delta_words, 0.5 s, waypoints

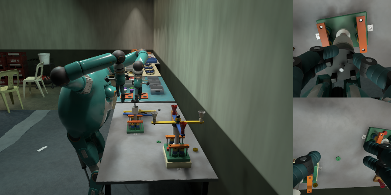R -139 369 1224, 2 98 21, -28 -20 94, 60, tips 0 -39 145, 12 37 147, -12 38 146. L -60 473 1531, -2 100 3, -17 3 -99, 25, tips 0 22 145, 12 -12 144, -12 -28 147. Base. Camera 1506, 0 29 96, 100 -1 0

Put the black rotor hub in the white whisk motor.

R right 0 open 1t500500500i500500500m500500500 L down 38 away 1 close 15t500489496i500500500m500518495 B500500500
